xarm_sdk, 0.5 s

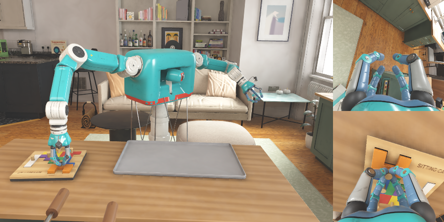R 244 -764 47, 0 -2 -100, -94 -35 1, 7, tips 0 -11 122, 11 0 123, 0 10 123, -10 0 123. L 497 371 178, 75 16 -65, 60 27 76, 30, tips 0 22 123, 22 0 123, 0 -21 123, -21 0 123. Base. Camera 1205 -1142 533, -68 68 -27, 71 71 2
right.set_servo_cartesian([243.8, -764.1, 47.4, 179.6, -1.2, -69.8])
right.set_gripper_position(50)
right.move_thumb(0.0, -10.5, 122.5)
right.move_index(10.8, 0.0, 122.8)
right.move_middle(0.0, 10.3, 122.7)
right.move_ring(-10.1, 0.0, 122.5)
left.set_servo_cartesian([497.1, 371.3, 177.8, 130.6, 5.9, 107.2])
left.set_gripper_position(199)
left.move_thumb(0.0, 21.7, 123.1)
left.move_index(21.6, 0.0, 123.2)
left.move_middle(0.0, -21.3, 122.6)
left.move_ring(-21.3, 0.0, 123.0)
base.move(0.0, 0.0, 0.0)

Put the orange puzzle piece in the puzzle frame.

right.set_servo_cartesian([243.5, -765.3, 38.5, 179.6, -1.2, -69.8])
right.set_gripper_position(0)
right.move_thumb(0.0, 1.4, 115.6)
right.move_index(-7.2, 0.0, 111.8)
right.move_middle(2.0, -6.6, 112.7)
right.move_ring(6.9, -1.0, 111.5)
left.set_servo_cartesian([497.2, 371.1, 177.9, 130.6, 5.9, 107.2])
left.move_index(21.7, 0.0, 123.2)
left.move_middle(0.0, -21.4, 122.6)
left.move_ring(-21.1, 0.0, 122.9)
base.move(0.2, 0.1, 0.0)
